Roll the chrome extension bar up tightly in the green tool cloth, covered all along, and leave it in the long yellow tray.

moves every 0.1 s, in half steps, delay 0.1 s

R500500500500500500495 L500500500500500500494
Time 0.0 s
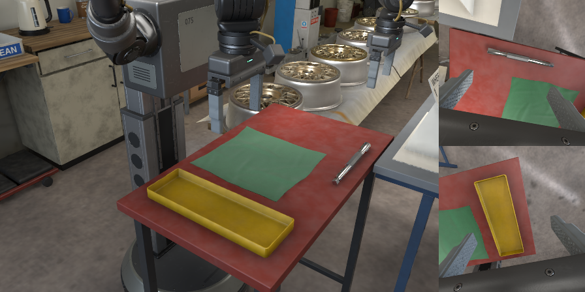C530 R509583418500600500439500421110e449508435 L608597506500600500439500421110e584519564

R501506508500490500500 L498510500500510500500
R503518520500476500486 L494524499500524500485
R505536538500462500500 L490540499500536500500
R507550554500454500490 L488550500500544500492
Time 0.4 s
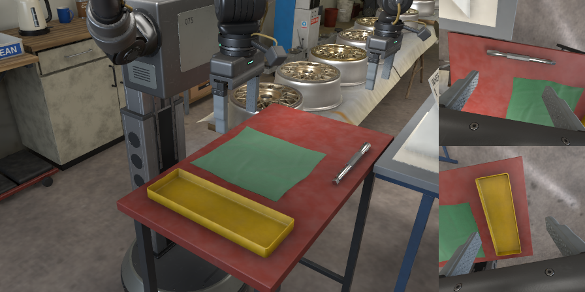C530 R510585421500600500447500415096e449508435 L607600506500600500432500427095e584520564

R509560565500448500500 L488554500500550500500
R509562569500444500491 L488556498500554500492
R509564569500442500500 L488554498500556500500e516528498
R511562569500440500490 L486556498500558500491
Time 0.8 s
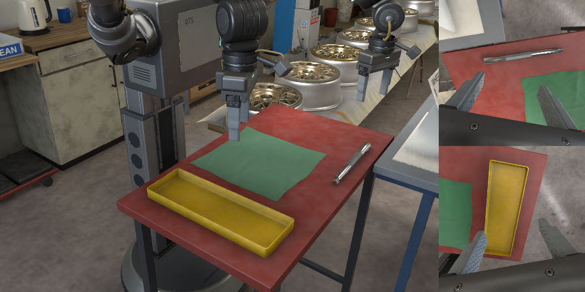C530 R511596433500600500479500402077e450512432 L605610505500600500412500453079e587523564

R511564569502438500500e532532484 L488554498500560500500
R511564569502438500490 L486556498500562500491e511528494
R509564567502438500500 L488556498500562500500e513532494
R509564567500438500491 L486556498500560500495
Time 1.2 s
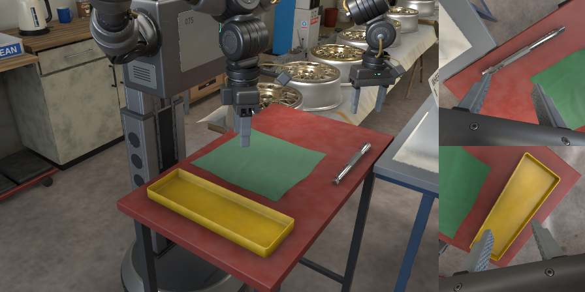C530 R513608446500600500519500402057e456517430 L603620505500600500400500491061e589528563

R509564569500438500500 L490554499498558500500
R509564569500440500490 L490556499498558500500e513538494
R509562569500444500500 L494556501500556500500e511540490
R511562567500448500496 L496556499500552500500e513546492
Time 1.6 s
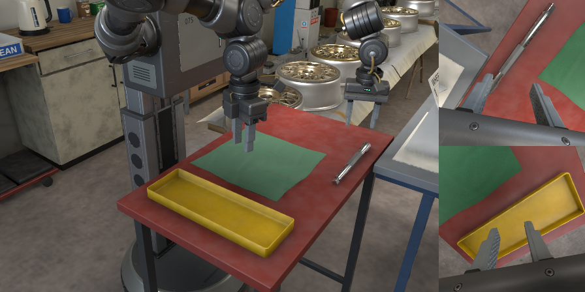C530 R515621459500600499557500418037e467521430 L600631505500600500405500530055e591535562

R510554559502452500500 L498552498500548500500e509538493
R506544548502454500500 L498548500500544500500e507534493
R504526530502468498500 L500534500500532500500
R500512514 L498516500
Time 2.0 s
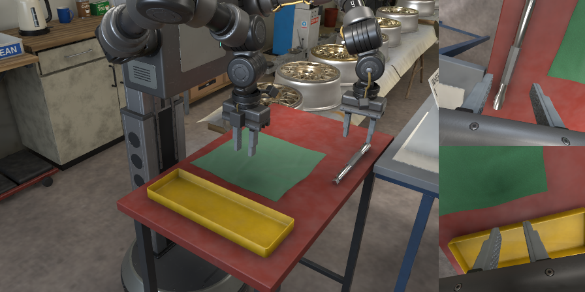C530 R517630469499600500580500439033e479527433 L600641504500600500419500558055e593542560

R498502502500496500500
hold
hold
L499512496500500500500
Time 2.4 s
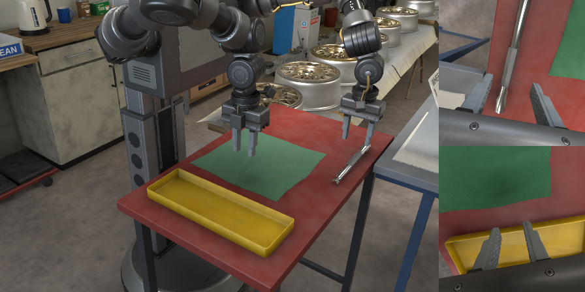C530 R517631470500600500582500443033e481528433 L600642504500600500421500561055e593544560

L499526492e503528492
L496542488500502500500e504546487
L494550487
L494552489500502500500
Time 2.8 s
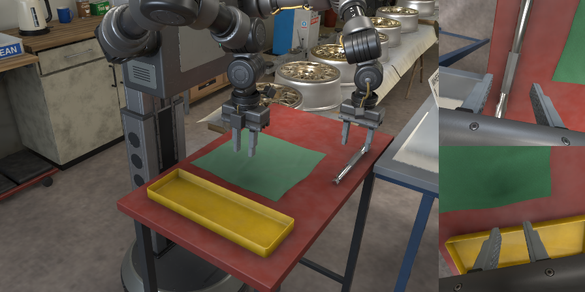C530 R517631470500600500582500443033e481528433 L600648503500600500421500562055e594548558

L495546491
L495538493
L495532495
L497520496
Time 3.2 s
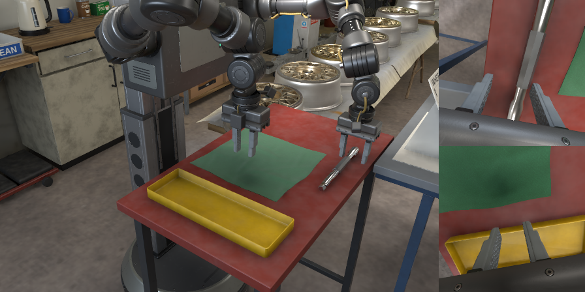C530 R517631470500600500582500442033e481528433 L598656501500600500422500562056e593556555

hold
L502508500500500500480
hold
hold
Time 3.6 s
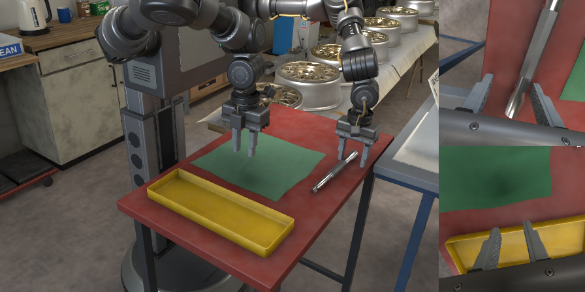C530 R517631470500600500582500442033e481528433 L598658501499600501422499562054e593558554

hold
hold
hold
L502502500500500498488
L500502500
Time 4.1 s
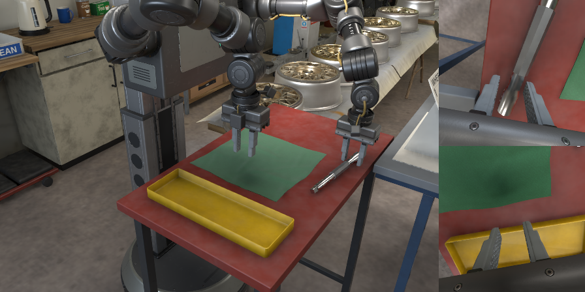C530 R517631470500600500582500442033e481528433 L598658501499600501422499562036e593558554

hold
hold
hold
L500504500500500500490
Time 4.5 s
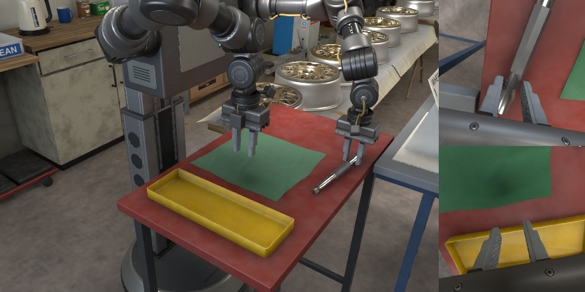C530 R517631470500600500582500442033e481528433 L598658501500600500422500562027e593557554

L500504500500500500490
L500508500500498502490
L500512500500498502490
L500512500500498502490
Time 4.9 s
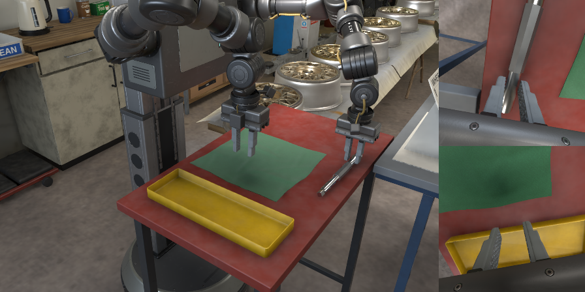C530 R516631470500600500582500442033e481528433 L598657501500600500422500562020e593557554

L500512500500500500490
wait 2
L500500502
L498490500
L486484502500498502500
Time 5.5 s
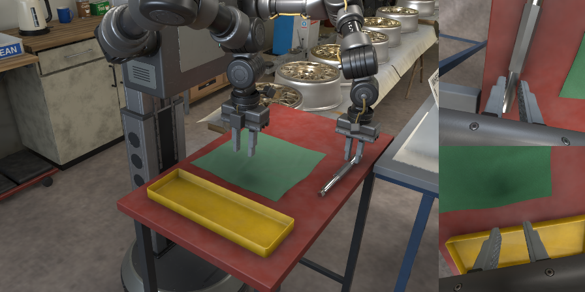C530 R517631470500600500582500442033e481528433 L598656501500600500422500562017e593556555

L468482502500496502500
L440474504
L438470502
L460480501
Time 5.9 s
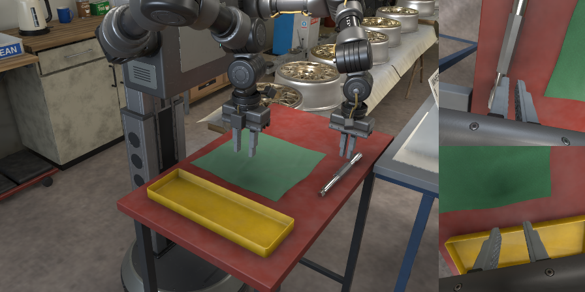C530 R517631470500600500582500442033e481528433 L591652501500600500421500561010e593554556

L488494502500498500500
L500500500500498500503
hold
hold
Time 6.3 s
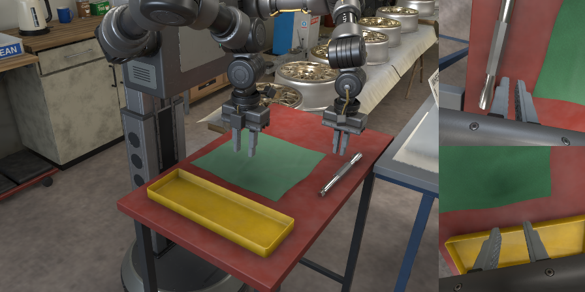C530 R517631470500600500582500442033e481528433 L588651501500600500420500560010e593552556

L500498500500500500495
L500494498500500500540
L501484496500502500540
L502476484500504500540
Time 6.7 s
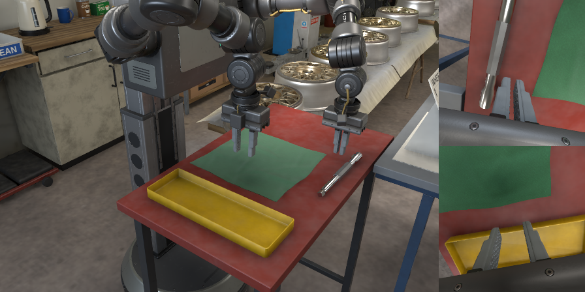C530 R517631470500600500582500442033e481528433 L588650501500600500420500560007e593552556

L505474463500504500540
L507480447500504500534
L509486446500504500500
L505492461
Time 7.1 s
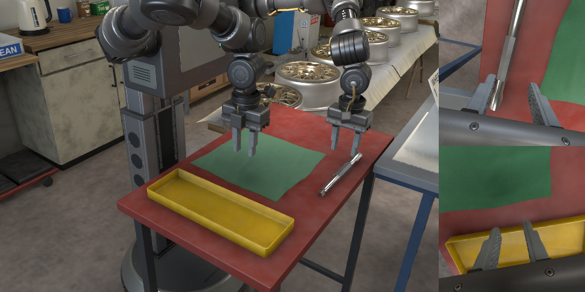C530 R517631470500600500582500442033e481528433 L589645494500600500422500562055e589550552

L504496481
L501498496
hold
hold
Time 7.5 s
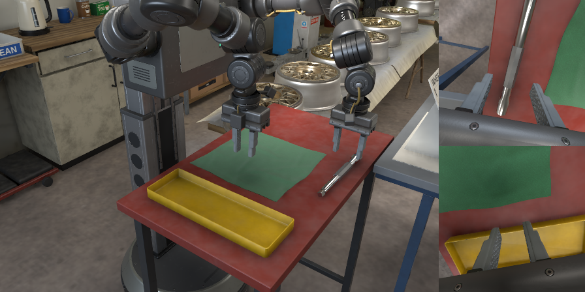C530 R517631470500600500582500442033e481528433 L590645490500600500422500563056e586550547

hold
hold
hold
hold
L496512497500502500500
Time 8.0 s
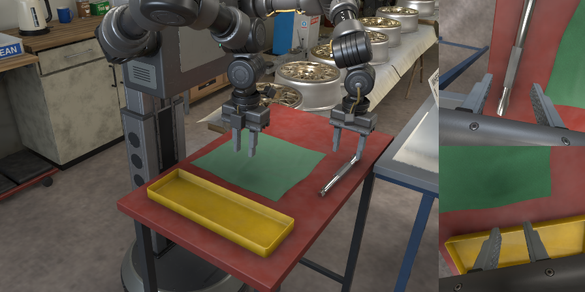C530 R517631470500600500582500442033e481528433 L590645490500600500422500563056e586550548

L493524491
L486542486
L485548482500502498500
L486550484
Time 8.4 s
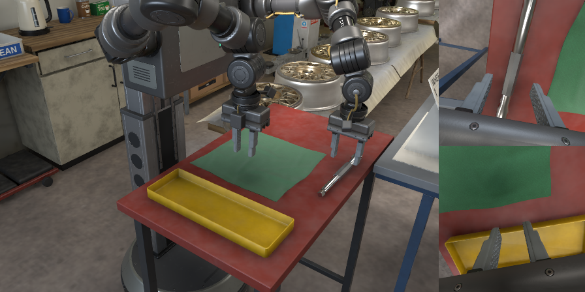C530 R517631470500600500582500442033e481528433 L588650488500600500423500564056e585553546

L490546489
L493540493
L495534495
L497522496
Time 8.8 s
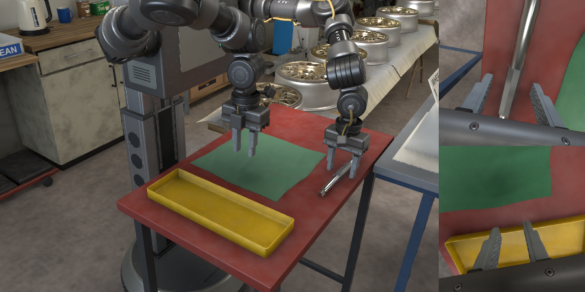C530 R517631470500600500582500442033e481528433 L586658486501600500424500564056e582560542

hold
L500500500
L498498500500500500480
hold
L500500500
hold
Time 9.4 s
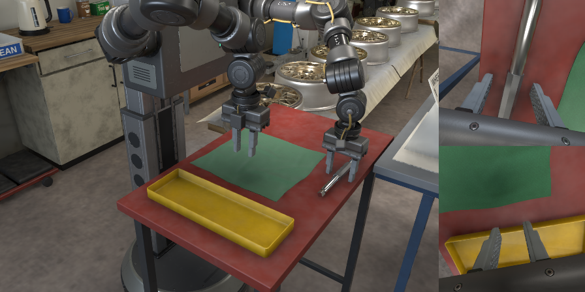C530 R517631470500600500582500442033e481528433 L586660486501600500424500564056e582563541

hold
hold
L500500502500500500488
hold
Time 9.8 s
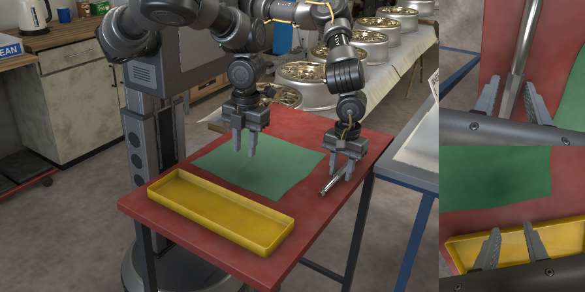C530 R517631470500600500582500442033e481528433 L586661486501600500424500564036e582563541

hold
L500500500500500500497
hold
L500500500500500500490
L500500500500500500490
